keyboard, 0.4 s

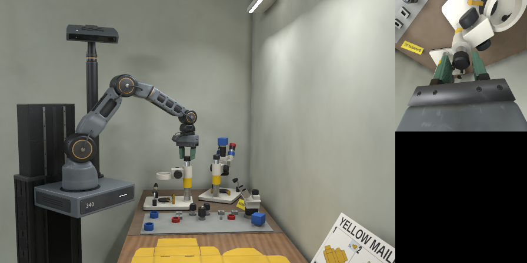R -47 267 1681, 0 100 0, -93 0 36, 42. Base. Camera 1306, 0 9 100, 100 -1 0

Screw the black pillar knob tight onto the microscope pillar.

> q47
